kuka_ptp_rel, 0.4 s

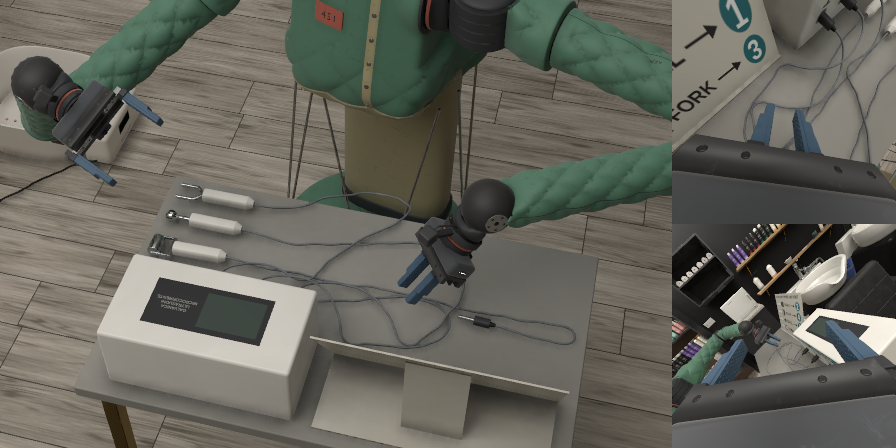R joints 45 33 -16 117 -80 64 3, 716 -110 331, 20 97 -12, 88 -23 -42, 110. L joints 83 85 -86 135 -97 51 6, 602 332 86, 43 -43 -79, -71 -70 0, 27. Torso joints 527. Camera 1683 737 1595, -58 -29 -76, -44 90 -1

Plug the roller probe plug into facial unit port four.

R: PTP_REL {A1 -0.02, A2 -0.01, A3 0.01, A4 -0.09, A5 0.04, A6 0.02, A7 -0.07}
L: PTP_REL {A1 -2.30, A2 7.74, A3 1.04, A4 -5.87, A5 20.86, A6 2.59, A7 -35.06}
